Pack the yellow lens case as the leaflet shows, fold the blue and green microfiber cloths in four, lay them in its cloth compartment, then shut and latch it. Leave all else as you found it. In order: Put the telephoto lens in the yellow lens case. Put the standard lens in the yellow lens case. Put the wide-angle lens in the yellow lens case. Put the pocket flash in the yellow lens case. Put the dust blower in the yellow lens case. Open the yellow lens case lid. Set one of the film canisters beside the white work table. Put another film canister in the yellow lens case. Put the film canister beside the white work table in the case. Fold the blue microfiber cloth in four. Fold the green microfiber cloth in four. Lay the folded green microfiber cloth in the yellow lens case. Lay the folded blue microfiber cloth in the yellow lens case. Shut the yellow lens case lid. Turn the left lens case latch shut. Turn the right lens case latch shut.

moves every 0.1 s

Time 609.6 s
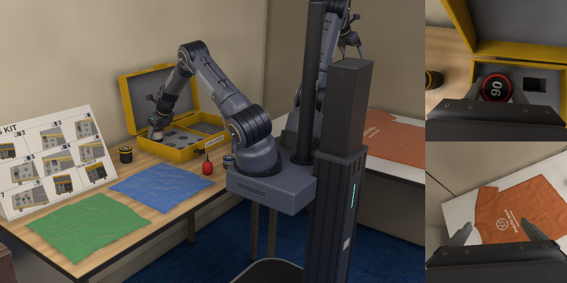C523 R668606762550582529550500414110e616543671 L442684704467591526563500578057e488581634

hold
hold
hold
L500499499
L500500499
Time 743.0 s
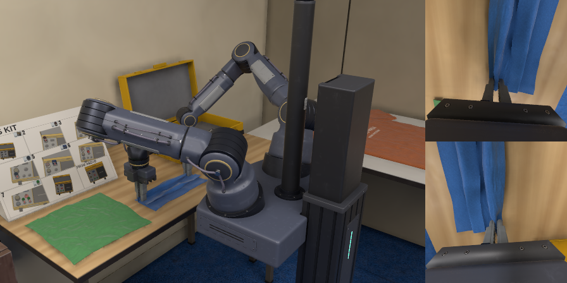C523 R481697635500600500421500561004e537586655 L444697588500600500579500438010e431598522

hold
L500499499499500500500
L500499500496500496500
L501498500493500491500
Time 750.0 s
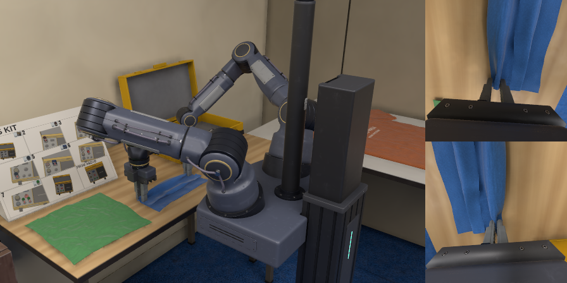C523 R481697635500600500421500561004e537586655 L444697588500600500578500438011e431598522

hold
L500501499500500500495
L501501499500499500495
L501501499500499500495
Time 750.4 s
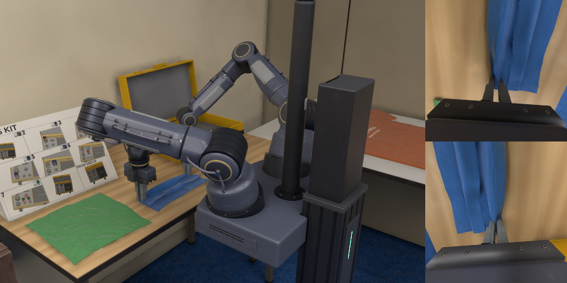C523 R481697635500600500421500561004e537586655 L444697588500600500579500439004e431598522

L500501499500500500495
hold
hold
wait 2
R501497499500501500500 L502497499
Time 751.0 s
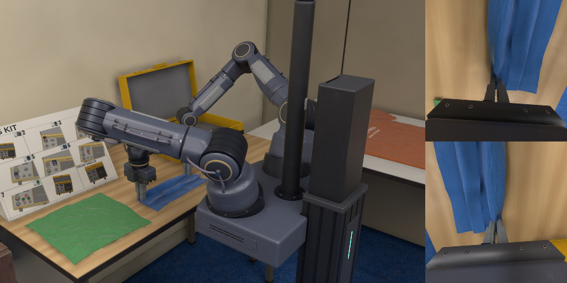C523 R481697635500600500421500561004e537586655 L444697588500600500579500438004e431598522

R502492498 L503492498
R504483496 L505483496
R507476494 L507476494
R510471492 L510471492e504483490
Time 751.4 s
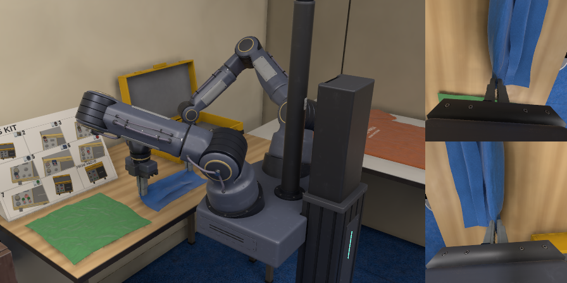C523 R483689634500600500422500562004e540581654 L446689586500600500579501438004e432593520

R511470491 L512470492e504483489
R512469491 L512469491
R512469491e516482495 L511469491
R510470492e517484495 L510470492
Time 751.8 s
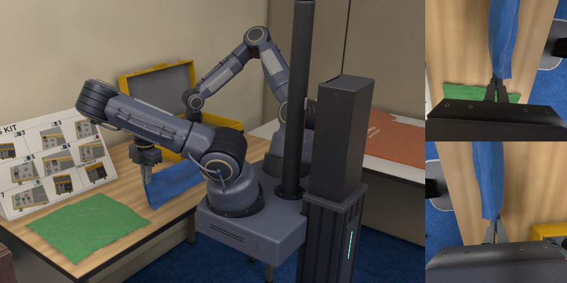C523 R488676630500600500422500562004e546572651 L450676583500600501579501438004e435584514

R508472494e514485494 L509472494
R505476497e511488495 L505476496
R502481498 L502481498
R499488501 L498488501
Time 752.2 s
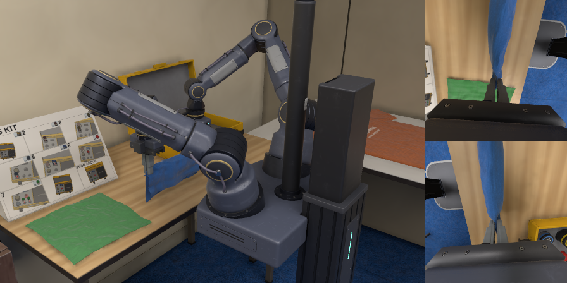C523 R489667629500600500422500562004e552566649 L452667582500600500579500438004e438578511

R496493503 L496493503
hold
L500498501
R501499499
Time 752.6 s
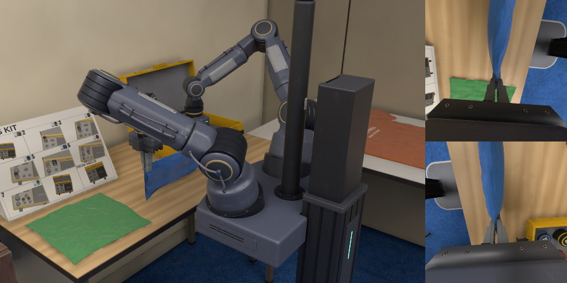C523 R488666630500600500422500562004e552566649 L451666583500600500579500438004e438578511

hold
hold
hold
hold
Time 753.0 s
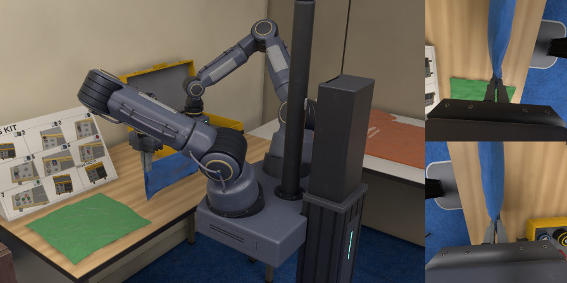C523 R488666630500600500422500562004e552566649 L451666583500600500579500438004e438578511

hold
hold
hold
hold
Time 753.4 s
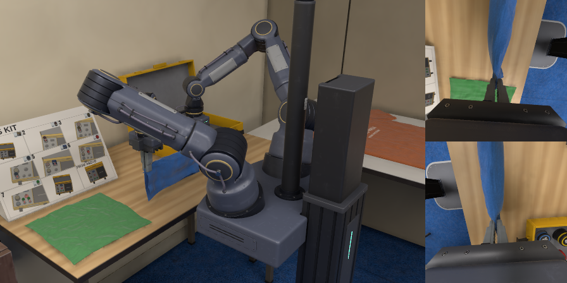C523 R488666630500600500422500562004e552566649 L451666583500600500579500438004e438578511

hold
hold
hold
hold
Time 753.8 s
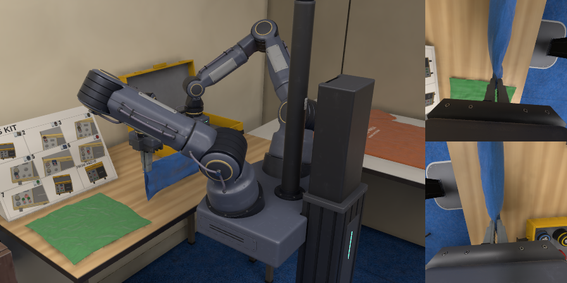C523 R488666630500600500422500562004e552566649 L451666583500600500579500438004e438578511

hold
hold
hold
hold
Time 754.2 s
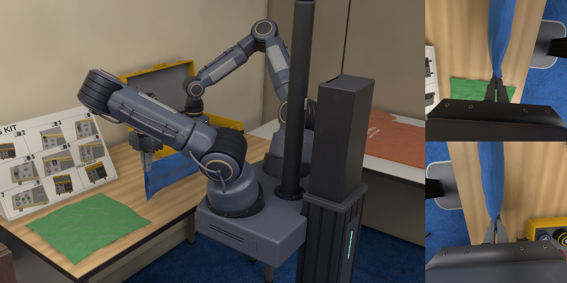C523 R488666630500600500422500562004e552566649 L451666583500600500579500438004e438578511

hold
hold
hold
hold
hold
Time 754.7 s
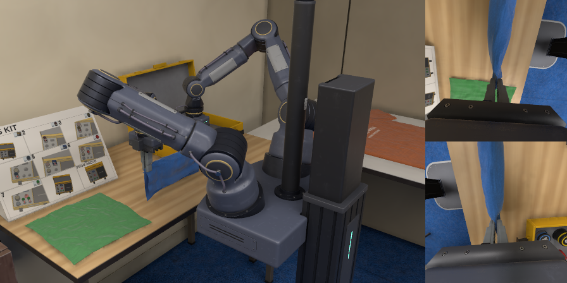C523 R488666630500600500422500562004e552566649 L451666583500600500579500438004e438578511

hold
hold
hold
R502500497500504500500 L496500502500504500500
R504500494500508500500 L491500504500508500500
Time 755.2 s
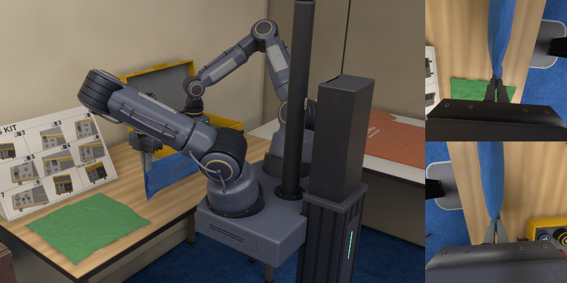C523 R488666629500600500423500564004e552566649 L450666583500600500577500437004e438578511

R506499490500512500500 L486500507500513500500
R507499487500516500500 L483499510500516500500
R507499485500518500500 L482499513500518501500
R506499484500518500500 L483499513500518501500
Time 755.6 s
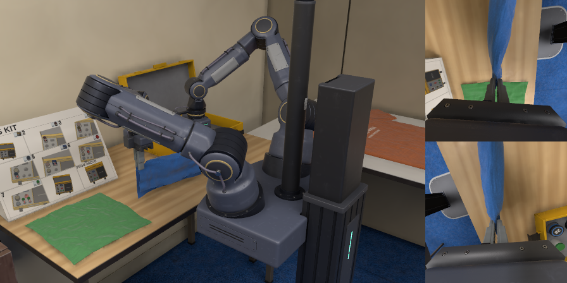C523 R491666624500600500438500579004e551563646 L443666587500600500562500421004e436582514

R505499483500518500500 L484499514500518500500e494515510
R504499482500518500500 L485499515500518500500
R503499483500517500500 L486500516500518501500
R502499482500517500500 L487499516500518501490
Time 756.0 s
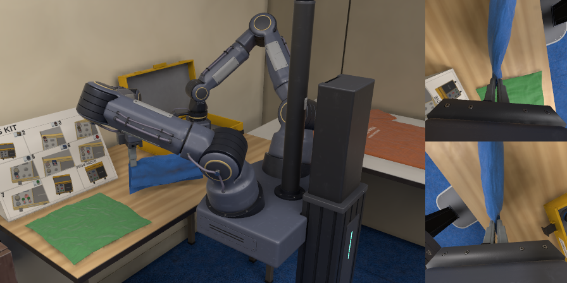C523 R492666617500600500460500592004e549559642 L437666594500600500539500408004e434587518

R501500481500518499500 L488499517500518500500
R499500481500518500500e489499493 L490499517501518500500
R498500481500518500500 L491499517501518500500
R498499481500519500500 L493499519500518501500
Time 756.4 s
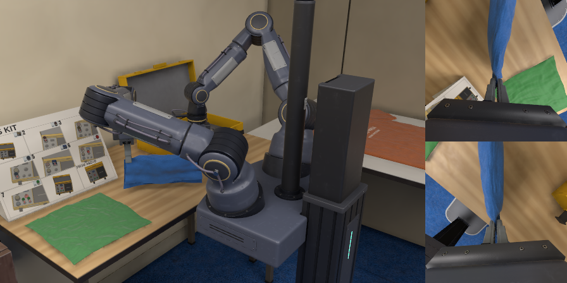C523 R491666610500600500486500599004e545558638 L432666601500600500514500401004e434591524

R497499481500518500500 L494499519500518501500
R496499481500517500500 L496500518500518500500e501512518
R495499481499518500500 L497499518500518500500e501513518
R493500482499518500500 L498499519500518500500
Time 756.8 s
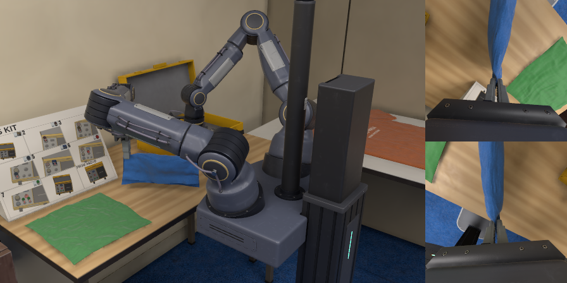C523 R489666602500600500513500599004e540557633 L430666609500600500487500401004e434595532

R492500483500518500500 L499499519501518501500
R491499482500518500500 L501500519501518501500
R490499483500518501500 L502499519500518500500
R490500484500518501500 L503499519500518500500
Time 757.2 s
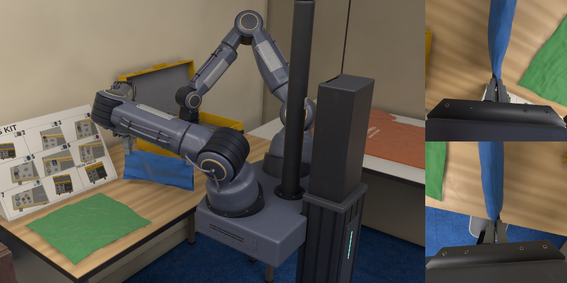C523 R485666595500600500538500593004e534556627 L430666617500600500462500407004e436598540

R489499485500518500500 L505499519500518500500
R488499485500517500500 L506499518500518501500
R490499489500514500500 L506499514501514501500
R493500493500510500500 L505500510501510500500
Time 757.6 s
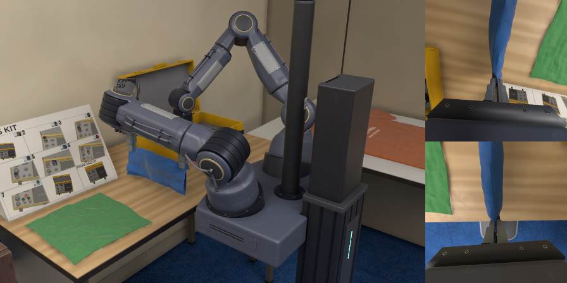C523 R480666589500600500559500581004e529556622 L432666625500600500441500419004e439600547

R499500499500506500500 L505500508500506500500
R504502504 L506502507
R508505509e504503508 L509505509e504509510
R511510512e504504510 L511509512
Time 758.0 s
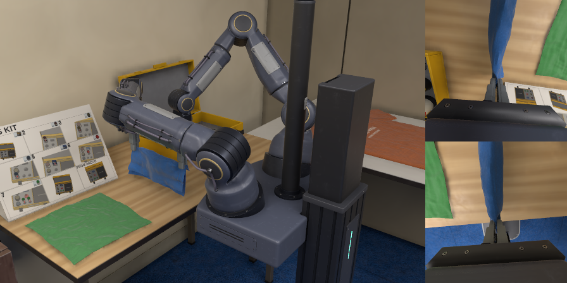C523 R481667590500600500563500578004e529556622 L434667628500600500437500422004e441602551

R513514515e503504510 L513514515
R515516517e502504510 L514516517
R517519519 L516520519
R517521519 L516521519
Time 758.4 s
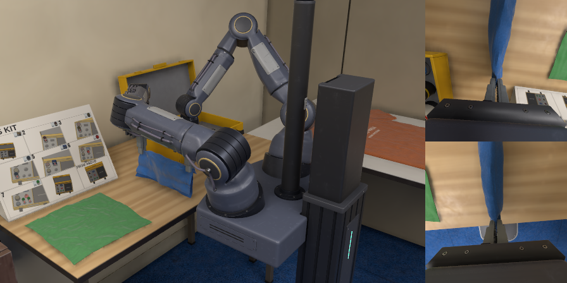C523 R486674597500600500563500578004e531558626 L440674636500600500437500422004e445607558

R516522519 L516522519
R516522519 L516521519
R517523519 L516523518
R515523517 L515522517
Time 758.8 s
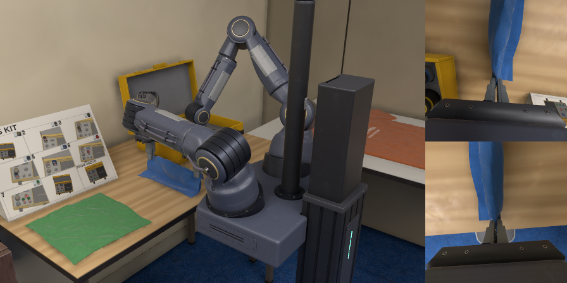C523 R493684606500600500563500578004e530561630 L446684644500600499437499422004e452613567

R514522516 L514521516
R513519515 L513519515
R513517514 L512517514
R511514512 L511514512
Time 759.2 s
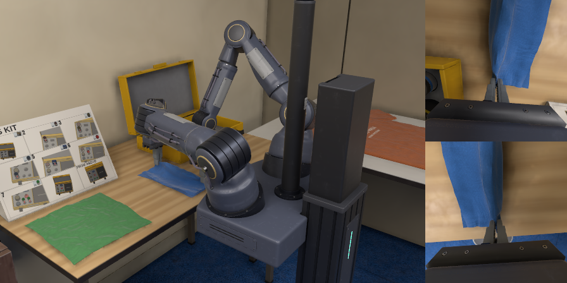C523 R499693612500600500563500578004e529564633 L452693650500600500437500422004e459619574

R508510509 L508510509
R505506506 L505506505
R503503502 L503503502
hold
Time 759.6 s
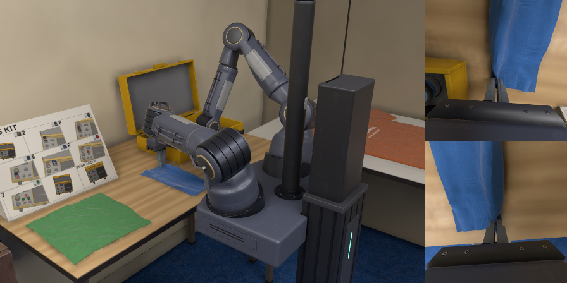C523 R501696616500600500563500578004e528566634 L454696653500600500437499422004e464622577

hold
hold
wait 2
R500499498 L500498498
hold
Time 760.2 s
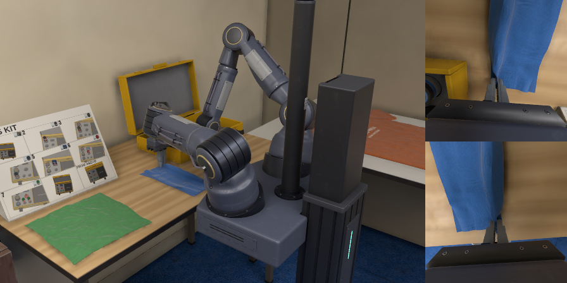C523 R501696615500600500563500578004e528566634 L454696653500600500437500422004e464622577

hold
hold
R500502499 L500501499
R500504499500500500508 L500503499500500500510
R501503500 L501503499500500500508
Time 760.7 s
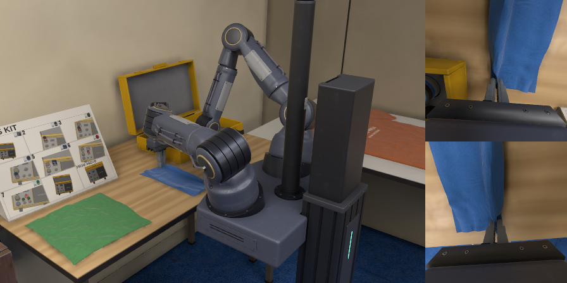C523 R501697615500600500563500578004e527567633 L454697653500600500437500422004e464622577

R502501501500500500515 L502501500500500500514
R502501501e502503504 L502500501
R503501502500500500522e502503504 L502500501500500500511
Re501502503 L502500501
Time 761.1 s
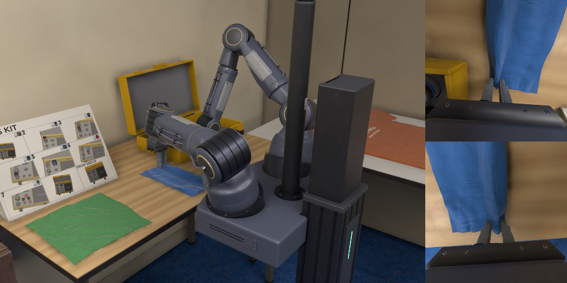C523 R501697616500600500563500578026e528567634 L454697654500600499437499422013e465623578

R502500501501500500506 L502500501501501500516
R502500501 L502500500
R502501501500500500507 L502500500500500500506
L502500501
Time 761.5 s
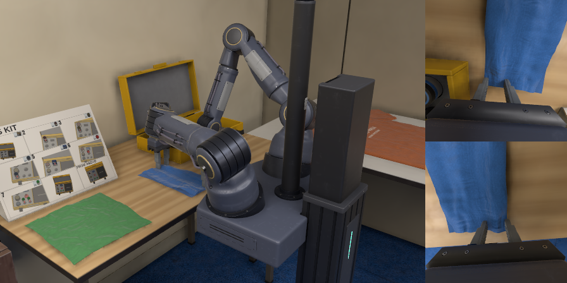C523 R502697617500600500563500578039e528567635 L455697655500600500437500422035e466623578

R502500501500500500507 L502500501500500500506
L502500500
R502500501 L502500500
L502500500
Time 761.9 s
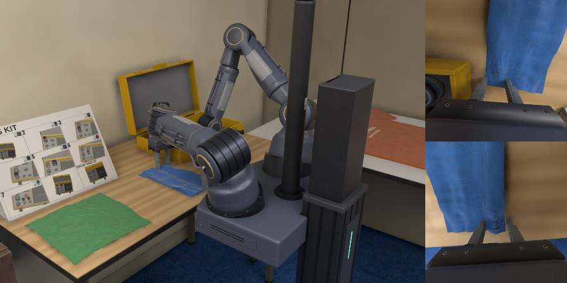C523 R502697617500600500563500578046e529567635 L455697655500600500437500422041e467623579

hold
hold
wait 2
R500496500 L501496499
R500491500 L500491498500500500505
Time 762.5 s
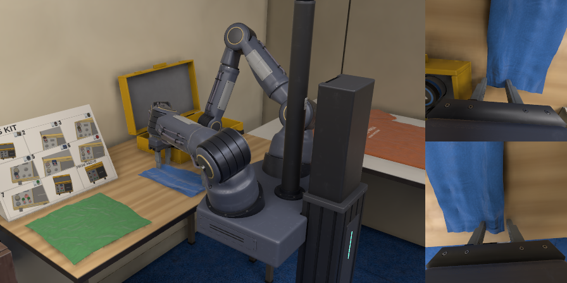C523 R502696618500600500563500578046e529566635 L456696655500600500437500423041e467623579

R500484500500498500500 L498483495500498500500
R500479500501496500504 L496477490500495500509e484488489
R498475503502491502500 L494475482499490498500
R496475506502486503508 L492475475499486497513
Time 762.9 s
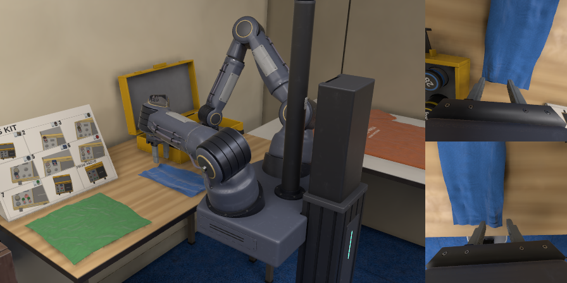C523 R502687619498600501555500583046e536561636 L454687650501600499445500416054e461618575

R494477508502482503500 L490476471499483497500
R493482507501482502504 L491481470499482497500
R492486507501483502500 L493486471498482497500
R493491506501486502500 L496491476498486497500
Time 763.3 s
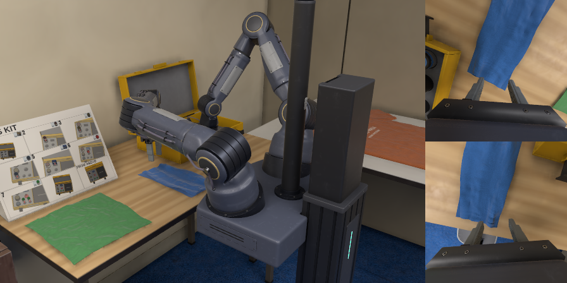C523 R499680622494600502533500595056e544558638 L450680639505600498468500405054e449610563

R496496503501491502500 L499495486499492498500
L500498495500497499503
R500499499
R500499499 L500500499
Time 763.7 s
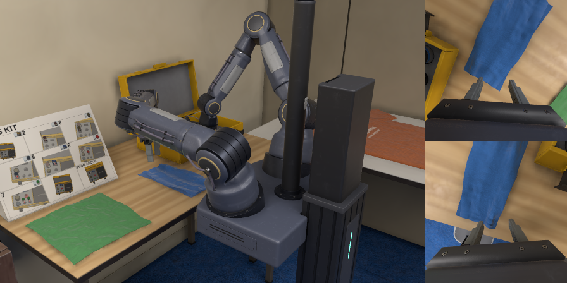C523 R498679623493600502528500596056e546558638 L450679637507600498472500404057e446609560

hold
hold
hold
R500500502500496500500 L501499495500496500500
R498500506500492501500 L502499491500492499497
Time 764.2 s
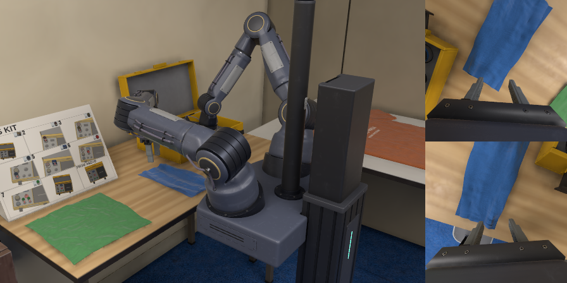C523 R498680624493600502524500597056e546558639 L450680636507600498476500403057e446609560

R496500510500487502500 L503500486500487499500
R494500513500483502497e509510515 L505501484500483498500e489500484
R493502514500482502500e509512516 L506501482500482498500e488501482
R492503512500482503500e507513515 L507502483500482497500
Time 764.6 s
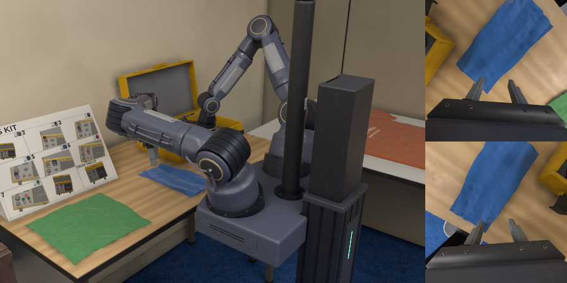C523 R495680629490599500501500600056e549562644 L452680629510600500499500400054e441608553

R490503510500481503500 L508503484500481497500
R489503510500481503500 L509503485500481497500
R489505509500481503500 L510505487500481498500
R489506507500482502500 L510505488501482498497
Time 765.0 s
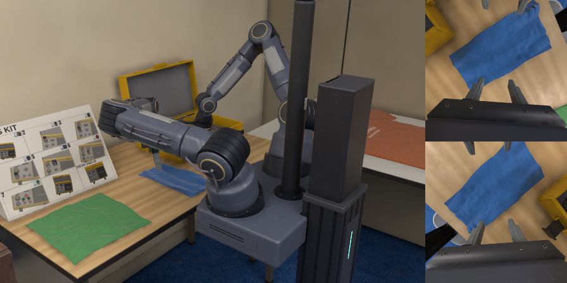C523 R491682633487599496473500596053e551567649 L455682624513599504527500404051e438606546

R488506506500482502500 L511506489501482497500
R488506505499482502497 L510507490501482497500
R488507503499481503500 L511507493501482498500e496503492
R488509502499481503500 L511508493501481498500
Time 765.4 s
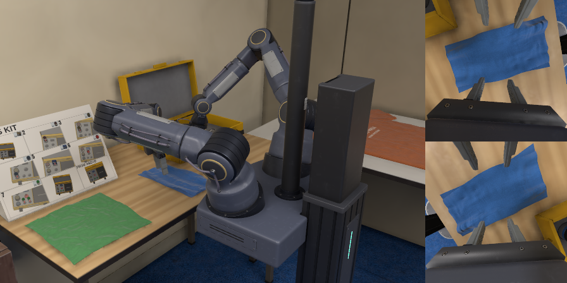C523 R485686635485598491448500586050e551574655 L459685620515599509551500414051e435606541

R487510501499481502500 L512510494501481498500
R488510500499482502500 L510510495501482498497
R491508499499486502500 L509508497501485498500
R494507498499490501500 L506507498501489499500
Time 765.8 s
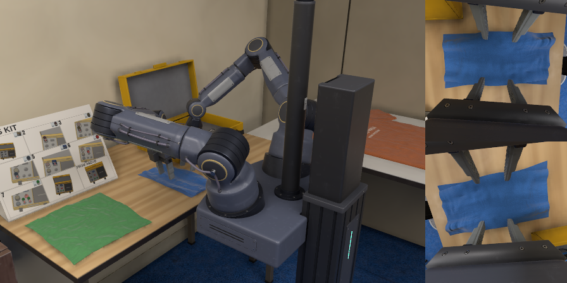C523 R481690636485598486430500571050e549583659 L463689619515598514570500429051e435605539

R497510499500494500500 L503510499501495500500
R499514499 L502514499
R500513499 L501513499500500500500
R500510499 L500511499e499511501
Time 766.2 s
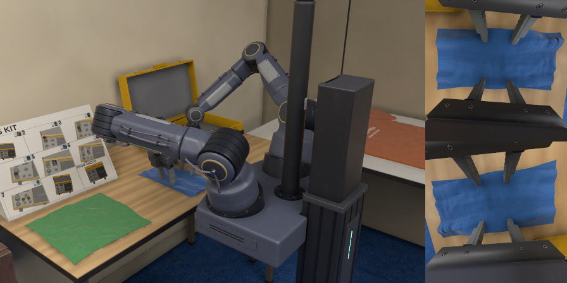C523 R480695636486598485427500569050e547587660 L464695619514598515572500431048e435607540

R500507499 L500507500
R501504499500500501497 L500504499
hold
R501500500
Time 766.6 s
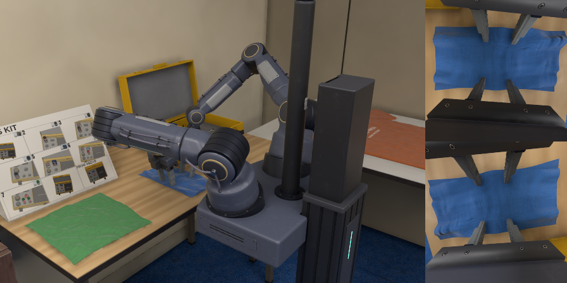C523 R480696636485598485427500569047e546588660 L464696619514598515572500431048e434610540

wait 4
R501500499500500500493 L501501499500500500491
hold
hold
hold
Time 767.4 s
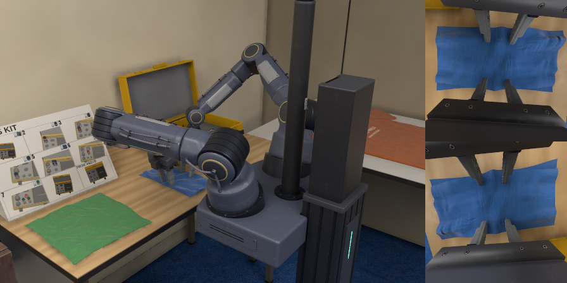C523 R480696636485598485427500569040e546588660 L464696619514598515572500431039e434610540

hold
hold
R500500500500500500493 L500501499500500500494
hold
hold
